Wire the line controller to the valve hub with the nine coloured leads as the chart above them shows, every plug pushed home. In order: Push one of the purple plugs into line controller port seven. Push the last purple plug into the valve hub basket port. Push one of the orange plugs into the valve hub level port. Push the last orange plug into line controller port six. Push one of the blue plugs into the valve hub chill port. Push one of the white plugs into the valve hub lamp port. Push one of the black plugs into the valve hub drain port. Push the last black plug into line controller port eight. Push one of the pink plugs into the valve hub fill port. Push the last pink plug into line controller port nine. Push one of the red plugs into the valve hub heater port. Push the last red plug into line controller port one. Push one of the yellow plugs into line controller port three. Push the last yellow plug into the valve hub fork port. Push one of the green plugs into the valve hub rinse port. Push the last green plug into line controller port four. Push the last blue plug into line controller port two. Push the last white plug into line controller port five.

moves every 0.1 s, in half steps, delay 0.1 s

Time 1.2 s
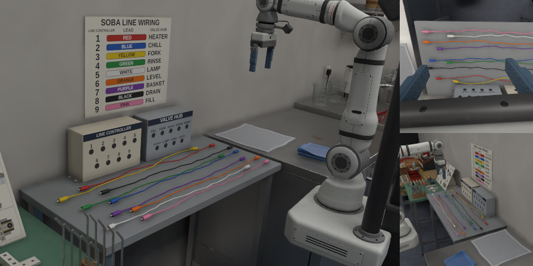C519 R558561634500600500443500418110e629517575

hold
B500500503
B501500512
B501500526
B502500543
R499500498 B502500559
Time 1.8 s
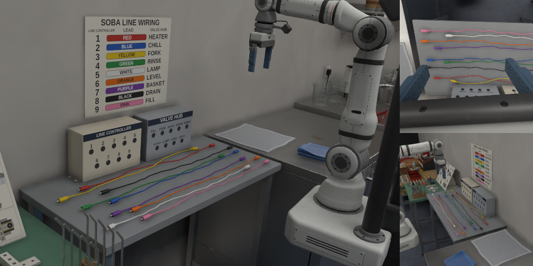C519 R555561631500600500447500415110e629517575

R499500498 B504501573
R498500499 B504501588
B505501598
R499500498 B505501606
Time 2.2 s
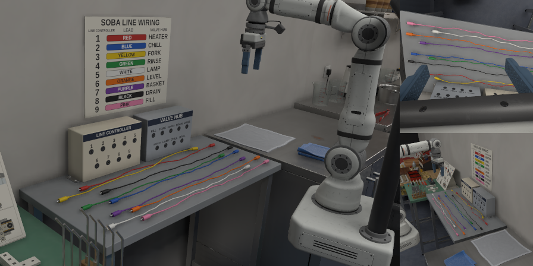C519 R545561617500600500461500408110e626517574

B506502611
R497502497500498500500 B505502613
R502500499 B504502612
B505504607
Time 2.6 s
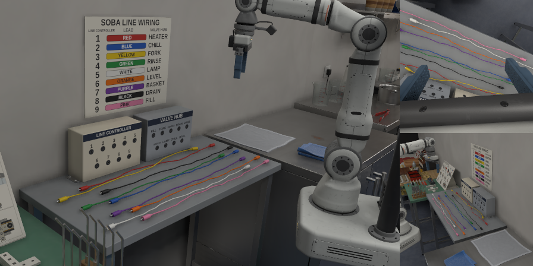C519 R535561594500600500484500401110e624517571

B505506599
B502503590
B502505577
R501498502 B504509556
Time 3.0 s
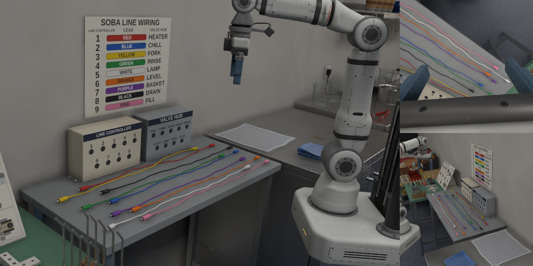C519 R531560573500600499505499400110e622517569

B501506541
R504498509500502500500 B501506530
R506496507 B504508514
R495502497 B511508502
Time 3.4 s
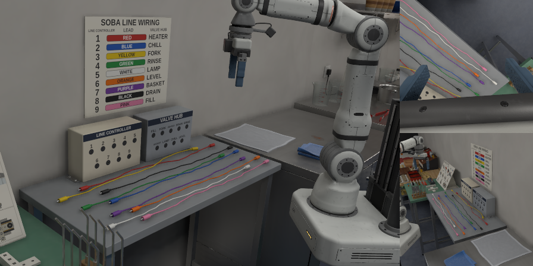C519 R529561565500600500511500401110e621517568

B522507489
B532506473
B539504459
B543503449
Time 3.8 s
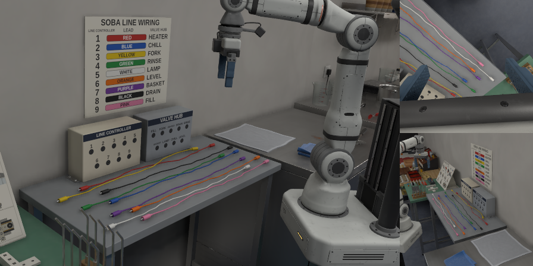C519 R517561562501600500512500401110e609517566

R501500502 B543501443
R501500502 B538500443
B530500446
B520499457
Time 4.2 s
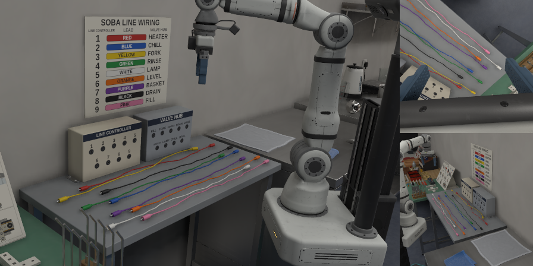C519 R501561569501600500505500400110e593517565

hold
hold
hold
R501500498
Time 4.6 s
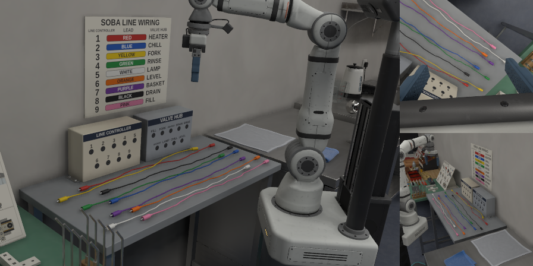C519 R500561573500600500500500400110e591517565

hold
hold
hold
hold
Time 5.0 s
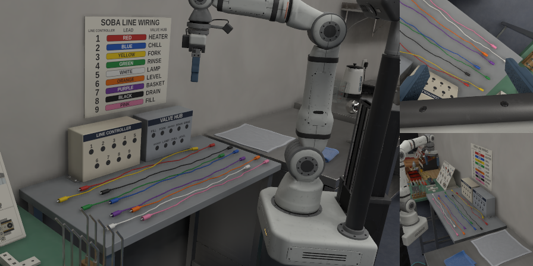C519 R499561573501600500500500400110e591517565

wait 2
B500500500
R500504500
R500516500e500516500
R500530500e500534500
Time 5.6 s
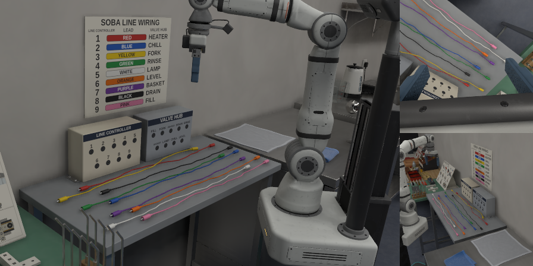C519 R499563573501600500500500400110e591517565

R500544500e500544500
R500552500e502544499
R500552500e502544499
R500546500e500544500
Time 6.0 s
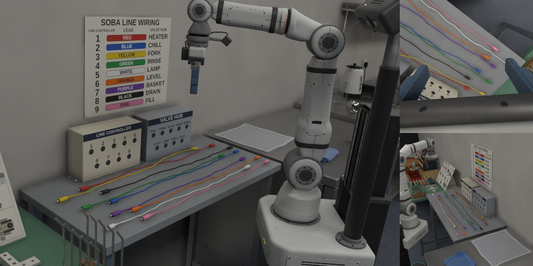C519 R499574573501600500500500400110e591527565

R500544500e500544500
R500544500e500544500
R500542500e500544500
R500540500e500544500
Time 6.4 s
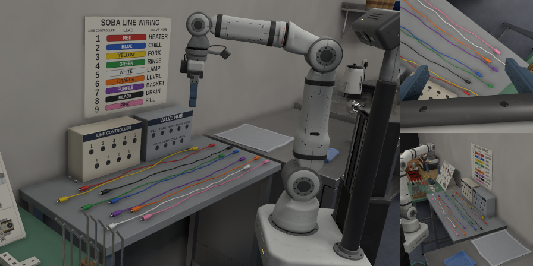C519 R499582573501600500500500400110e591536565

R500544500e500544500
R500544500e500544500
R500540500e500544500
R500532500e498544501
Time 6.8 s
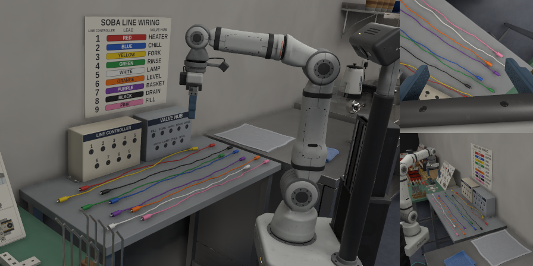C519 R499591573501600500500500400110e591545565

R500520500e498532501
hold
hold
hold
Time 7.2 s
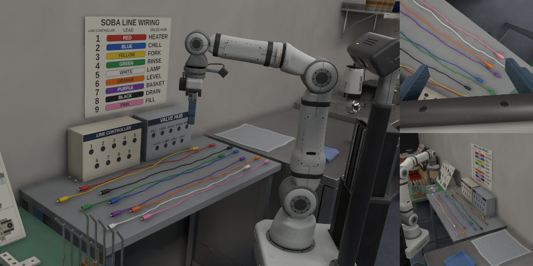C519 R499594573500600500500500400110e591549565

hold
hold
R478504487499492504460
R453512471500482508460
R432530460499476511460
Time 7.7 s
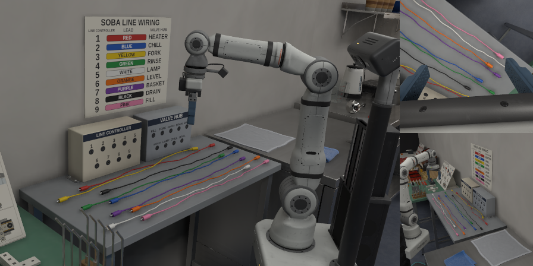C519 R496594571499600500504500400104e589549565

R426546455499474513460
R426562455498472515460
R431574456498470515460
R434582461495470514460
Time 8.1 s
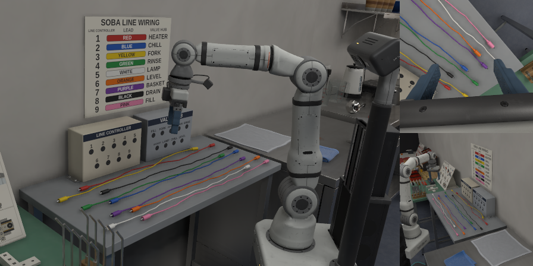C519 R481605562490599498523500403068e580550565

R437584463495470514460
R437586463493470514500
R439586462493470514500
R438586460493472514500
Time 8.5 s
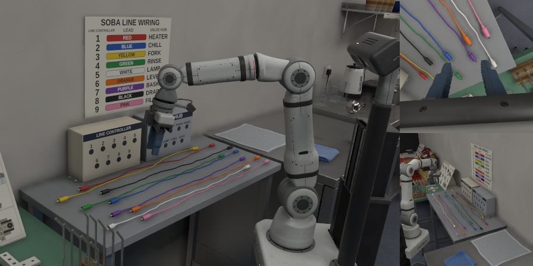C519 R468622554482598491543500410032e570551564

R438586460493472514500
R439586462491470513500
R440588466491470513500
R449590472491470513500
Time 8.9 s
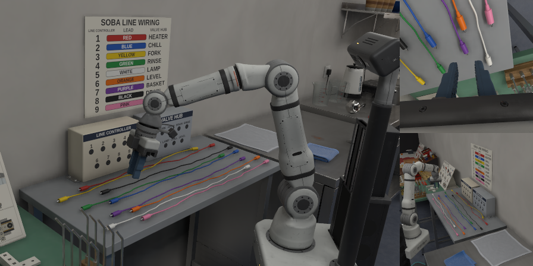C519 R456640546477595482561500421024e556556563

R463588479490472511500
R479574489490474509500
R489556497492480508500
R498530499495488505500
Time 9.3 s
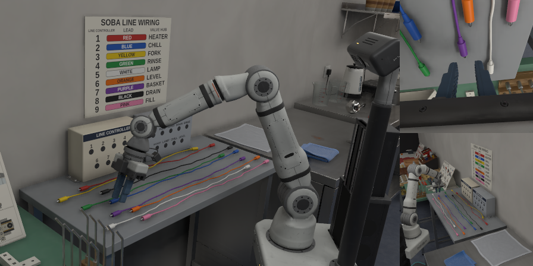C519 R449657542475592471575500434024e546560563

R500510500
hold
hold
R499512502
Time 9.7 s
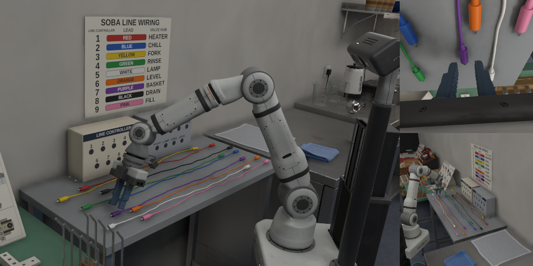C519 R448660542475591469578500437024e545560563

R495524505
R495530503
R499528502
R502518499
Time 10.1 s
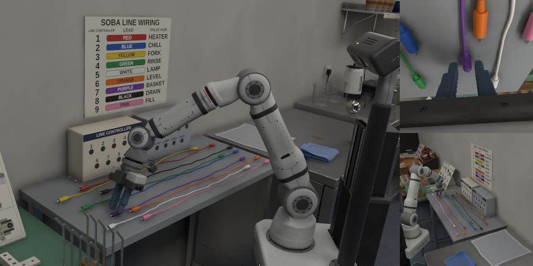C519 R448665542475591469578500437024e542562563

R500510500
R500504500
hold
hold
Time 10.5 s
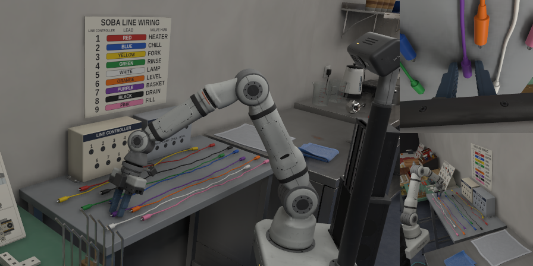C519 R448667542474591469578500437024e542562563

R500500500500500500476
hold
hold
hold
hold
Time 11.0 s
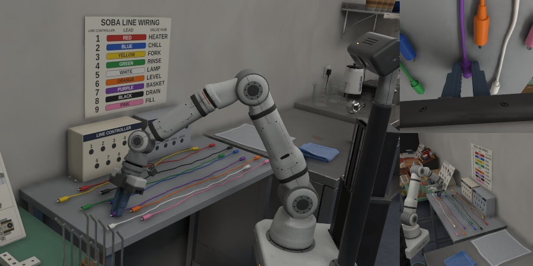C519 R448667542474591469578500437013e542562563

hold
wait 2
R501484502500510500500
R502466506500522500500
R502450516500532500500
